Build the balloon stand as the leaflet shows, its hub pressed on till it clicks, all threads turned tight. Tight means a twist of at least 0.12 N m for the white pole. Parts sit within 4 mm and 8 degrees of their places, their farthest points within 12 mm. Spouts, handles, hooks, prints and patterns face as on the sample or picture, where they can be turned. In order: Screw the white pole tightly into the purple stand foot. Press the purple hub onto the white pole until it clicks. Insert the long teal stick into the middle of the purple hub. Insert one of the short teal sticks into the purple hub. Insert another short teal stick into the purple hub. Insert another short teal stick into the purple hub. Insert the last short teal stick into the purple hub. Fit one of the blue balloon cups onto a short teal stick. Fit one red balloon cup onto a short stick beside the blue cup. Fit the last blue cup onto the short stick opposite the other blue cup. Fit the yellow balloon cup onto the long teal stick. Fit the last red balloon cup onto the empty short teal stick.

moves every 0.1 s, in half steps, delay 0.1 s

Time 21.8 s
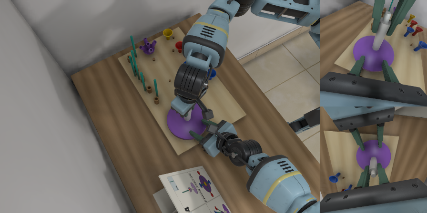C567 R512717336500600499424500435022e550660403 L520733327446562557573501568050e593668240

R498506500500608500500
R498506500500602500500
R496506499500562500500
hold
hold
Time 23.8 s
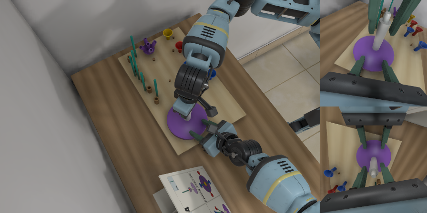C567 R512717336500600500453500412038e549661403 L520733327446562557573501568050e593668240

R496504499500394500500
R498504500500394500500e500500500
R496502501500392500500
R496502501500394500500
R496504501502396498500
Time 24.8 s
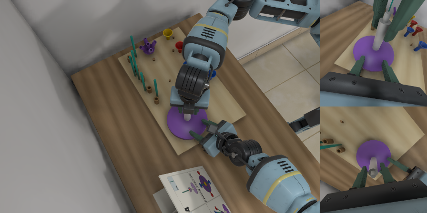C567 R512717336500600500600500507038e549665403 L520733327446562557573501568050e593668240

R496502499500394500500
R496504499500394500500
R496504501500394498500
R496504501500394498500
R496502501500394500500e498500498
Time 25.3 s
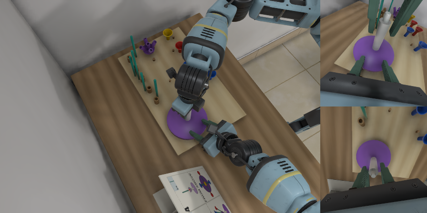C567 R512717336500600500547500588038e549667403 L520733327446562557573501568050e593668240

R496502499500394500500
R496502499500394500500
R496504499500394500500
R496502501500394500500
R498504502502394498500
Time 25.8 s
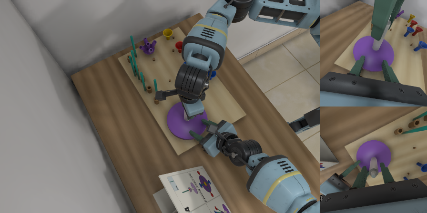C567 R512717336499600499459500591038e549668403 L520733327446562557573501568050e593668240

R498504500502418498500e500498498
R496502499500460500500
hold
hold
R496504499500502498480
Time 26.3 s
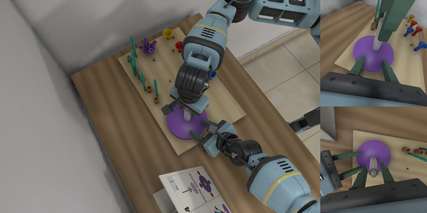C567 R512717336499600500422500562038e549668403 L520733327446562557573501568050e593668240

hold
R498504500500500500500
hold
R498502502500524500500
R498502502500566500495
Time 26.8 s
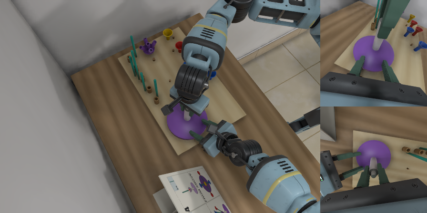C567 R512717336500600500426500568022e548668403 L520733327446562557573501568050e593668240

R498502502500594500500
R498502500500604500500
R498502500500604500500e500490498
R498502500500604500500
R498504500500606500500
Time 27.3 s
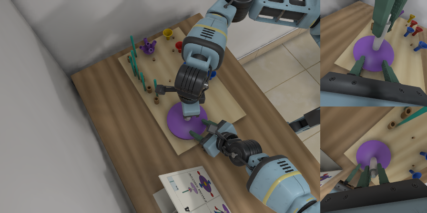C567 R512717336500600500502500600022e549667403 L520733327446562557573501568050e593668240

R498504500500604500500
R498504500500606500500
R498504500500606500500e503490505
R498504500500606500500
R496504499500604500500
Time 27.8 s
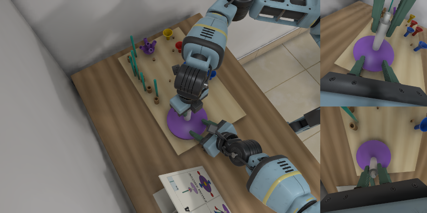C567 R512717336500600500585500552022e549666403 L520733327446562557573501568050e593668240

R496504499500604500500
R496504499500604502500
R496504499500604502500e502490502
R496504499500604500500
R496504499500604500500
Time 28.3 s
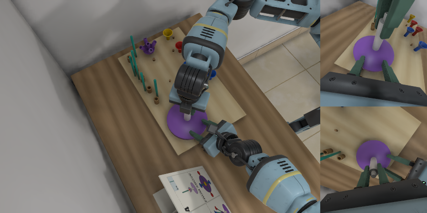C567 R512717336500600500590500456022e549664403 L520733327446562557573501568050e593668240

R496504499500602500500
R496504499500604500500
R496504499500604500500e502488500 Le496506510
R496504499500604500500
R496504499500606500500
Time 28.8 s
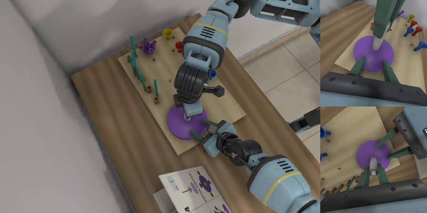C567 R512717336500600500503500400022e549662403 L520733327446562557573501568050e593668240

R496504501500604500500
R496504501500604500500
R496504501500604500500e502486498
R496504499500604500500
R496504499500604500500
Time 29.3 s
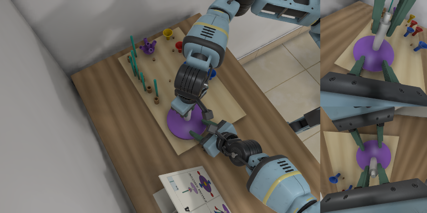C567 R512717336500600499424500435022e550660403 L520733327446562557573501568050e593668240

R496504501500604500500
R496504501500590500500
R498504500500566500500
R496504501500544500500
R498504502500530500500
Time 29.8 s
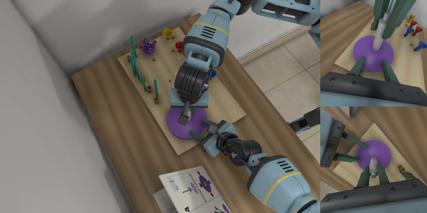C567 R512717336500600500400500510023e550658402 L520733327446562557573501568050e593668240

R498504502500520500500
hold
hold
R498504502500500500524
hold
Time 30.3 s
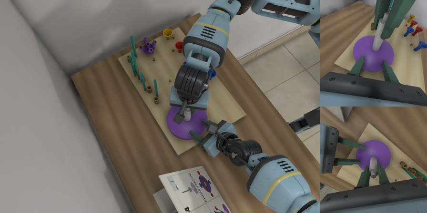C567 R512718336500600500402500518032e550658402 L520733327446562557573501568050e593668240

hold
hold
R496498499
R496478499
R496458501
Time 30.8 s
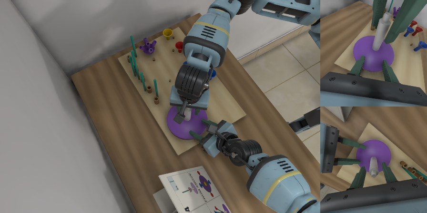C567 R512717336500600500402500518046e550658403 L520733327446562557573501568050e593668240

R495450505500498500500
R491454515500494500500
R484474536500484498500
R477496555500472498500
R475508563500466500500e509504542
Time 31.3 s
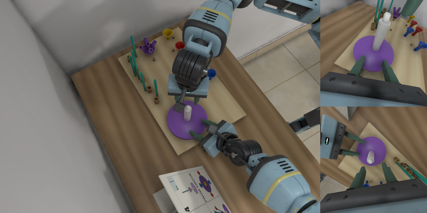C567 R510706341500600500400500509046e551654405 L520733327446562557573501568050e593668240

R477510563500464500525
R480508560500462500500
R481512556500462498500
R481510552500462498500
R482508548502464500500
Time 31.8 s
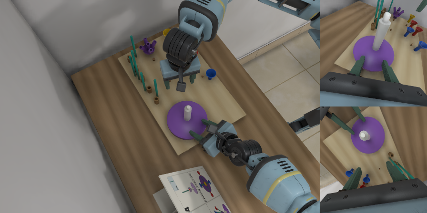C567 R505708359500600499405500470071e555657418 L520733327446562557573501568050e593668240

R482508546502464500500
R483510544500462500500
R481510541500462500500
R481508539500462500500
R482510538500462498500
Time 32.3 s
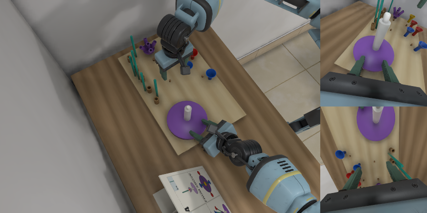C567 R501709370499600500419499441071e556659423 L520733327446562557573501568050e593668240

R480510535500464498500
R476510533500464500500
R477512531500462500500
R477512529500462500500
R477510529500462500500
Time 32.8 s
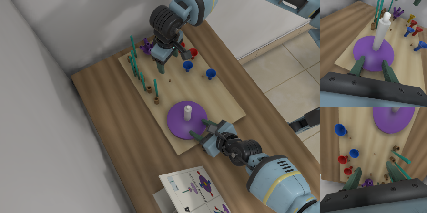C567 R496712380500600500448500415071e557662426 L520733327446562557573501568050e593668240

R479510527500462500500
R479512527500462500500e502500502
R479512527500464500500
R479510527500464500500
R481512527502462500500
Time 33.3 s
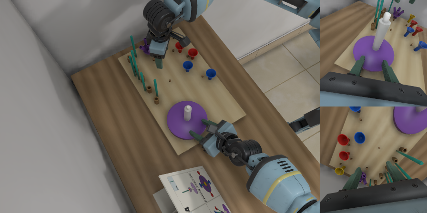C567 R491714387500600499478499403071e557663426 L520733327446562557573501568050e593668240

R482512525502462500500
R480510523500462500500
R480510525500462500500
R482510525500462498500
R484510524500464498500
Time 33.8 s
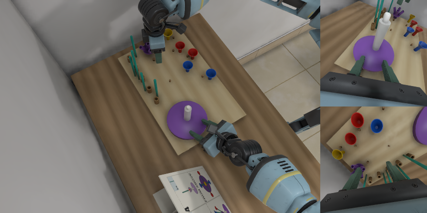C567 R487716394499600500514500401071e557665426 L520733327446562557573501568050e593668240

R482510521500464500500
R482510521500462500500
R482512521500462500500
R484512524500462500500
R484510524500462500500
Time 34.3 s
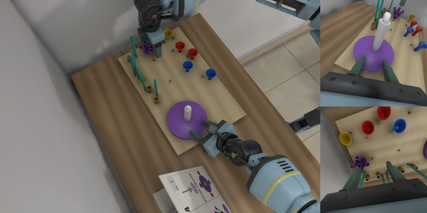C567 R483718400499600500548500412071e556667425 L520733327446562557573501568050e593668240

R484510522500462500500
R485510520500464500500
R484512522500464500500
R484512522500462498500
R485512520500462498500
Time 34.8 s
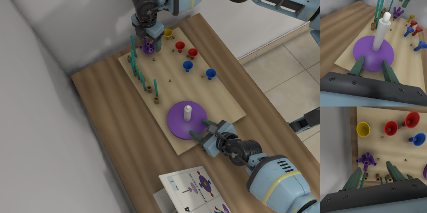C567 R480720406499600499576500435071e555668423 L520733327446562557573501568050e593668240

R485512518500464500500
R487512518500466500500
R490512514500472500500
R490510509502482500500
R493506505502492500500
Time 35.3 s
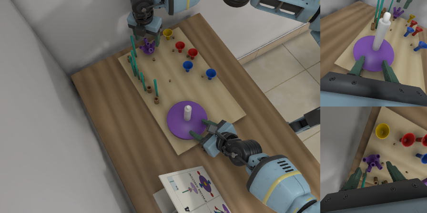C567 R477723411500600500592500461071e554670420 L520733327446562557573501568050e593668240

R496504501500498500500
hold
hold
R496520499
R496538499
R498550500498500498500
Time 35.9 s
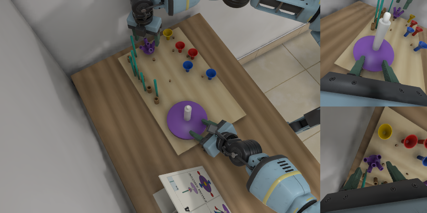C567 R477725411499600500593501463071e553672420 L520733327446562557573501568050e593668240

R498552500
R496546499
R496538499
R498522500
hold
